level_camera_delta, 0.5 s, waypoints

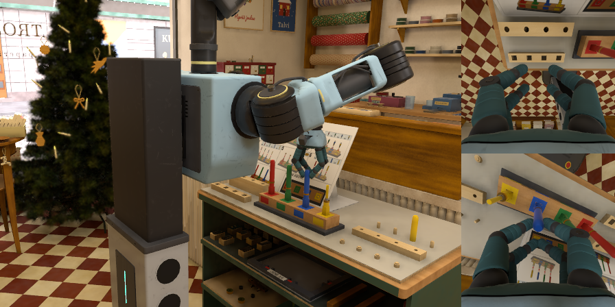R 242 326 1162, 0 100 0, -87 0 49, 9, tips 18 -12 130, 19 13 131, -19 5 128, -19 -6 127. L 19 287 1378, 0 100 -1, 61 -1 -79, 30, tips 18 23 131, 19 -23 131, -19 -23 131, -19 23 131. Base. Camera 481, 0 23 97, 100 -1 0

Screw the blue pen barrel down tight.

R505499497500533500491t501510496i500482492m500492496r500509496 L500500500500500500499t500501500i500500500m500500500r500500500
